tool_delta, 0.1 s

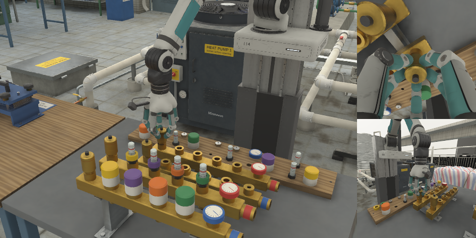R -58 580 1042, 0 100 0, 43 0 90, 28, tips 0 -22 146, 20 -7 146, 12 17 146, -14 18 146, -22 -8 147. Base. Camera 712, 0 45 89, 100 0 0

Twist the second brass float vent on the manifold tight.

R500501498500500493487t500500500i500500500m500499500r500500500l500500500 B500500500
